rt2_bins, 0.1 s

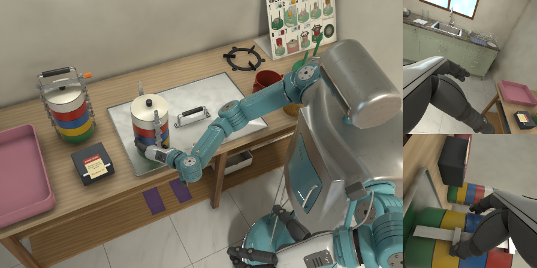R 612 -245 103, 6 -87 -48, 96 -9 28, 84, tips 18 7 125, 21 104 125, 4 108 125. L 435 317 545, 44 -72 -54, -82 -57 10, 96, tips 15 12 123, 21 -106 124, 4 -106 125. Base. Camera 596 560 1137, -12 -62 -77, -99 15 4

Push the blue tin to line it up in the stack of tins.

0 128 128 128 128 127 128 86 128 130 128 128 128 128 128 128 128 128 128 128 128 128 128 0 128 128 128 128 128 128 128 128 128 128 128 128
